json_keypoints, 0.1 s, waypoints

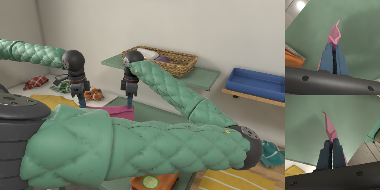R 662 -93 1074, -5 7 -100, -82 -57 0, 4. L 546 75 1074, 5 -7 -100, 82 57 0, 4. Base. Camera -31 -546 1558, 77 43 -46, 50 -87 3
{"right": {"points": [668.3, -101.9, 1193.4, 672.1, -86.4, 1073.9, 652.1, -100.2, 1073.9]}, "left": {"points": [539.6, 83.0, 1193.3, 555.7, 81.8, 1073.8, 535.6, 67.9, 1073.7]}, "base": [0.0, 0.0, 0.000]}

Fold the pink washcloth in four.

{"right": {"points": [690.3, -86.9, 1190.3, 692.3, -72.7, 1070.8, 675.8, -84.1, 1070.8]}, "left": {"points": [561.7, 98.4, 1189.8, 576.1, 95.9, 1070.2, 559.6, 84.5, 1070.2]}, "base": [0.3, 0.0, 0.000]}
